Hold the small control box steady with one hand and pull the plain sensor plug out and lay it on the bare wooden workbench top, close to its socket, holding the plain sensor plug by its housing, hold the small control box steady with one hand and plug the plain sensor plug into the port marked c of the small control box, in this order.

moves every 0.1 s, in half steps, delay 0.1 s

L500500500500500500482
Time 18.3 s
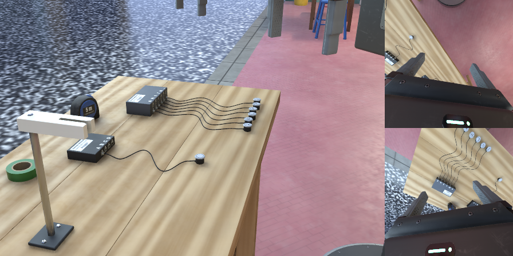C524 R500549538500600500548500412110e543462581 L541538410500600500548500412110e601469395

R499508504495498506500 L497508500500510503500e504496498
R498524509490494515500 L493520499502526504500e505500491
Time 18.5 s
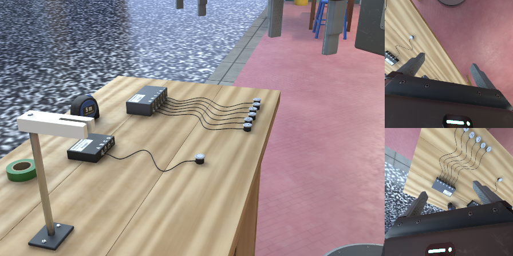C524 R500549537500600500548500412110e543462581 L541539410500600500547500412109e601469395

R494542516481490526500 L484534500502548507500
R492558522473486538500 L477550499503566513500
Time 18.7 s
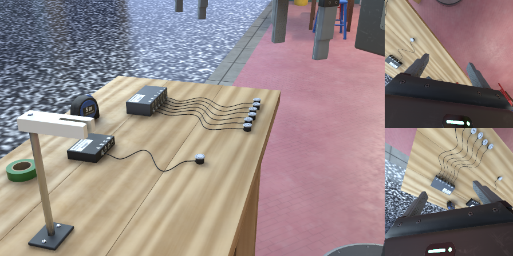C524 R500552538493600495550500414110e544464586 L540541410498600501537501407092e602469395

R491568524467482545500 L473560501503578515500
R491568524466480547500 L473562501503582515500
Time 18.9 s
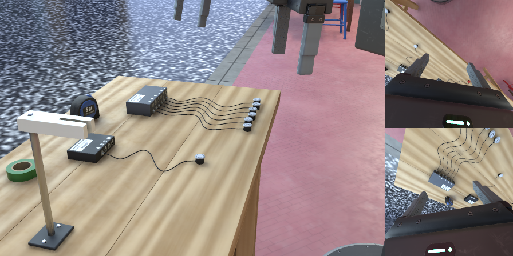C524 R499559541479597485555499416110e546471597 L538547410494600503512503401092e602471392

R495556519471484541500 L477554502501570514500
R497540510480490530500e531630584 L485536503501548511500
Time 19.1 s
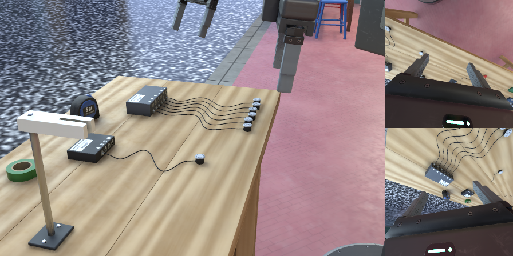C524 R498565544465589472561498421110e550485612 L535553410490599506482504402092e601474388

R498528506486494520500 L490524502499534510500
R498522506489496517500 L491520498499528507500
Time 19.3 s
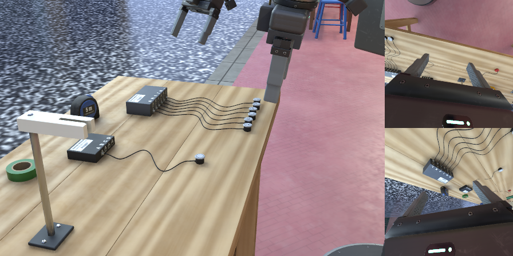C524 R497568545459585466563499422110e553500622 L533556411488599507470503405092e601477386

R497522503489494517500e509702521 L493520499499526507500e501506493
R496526499489492517500e508720494 L492520504501528508500e502506491
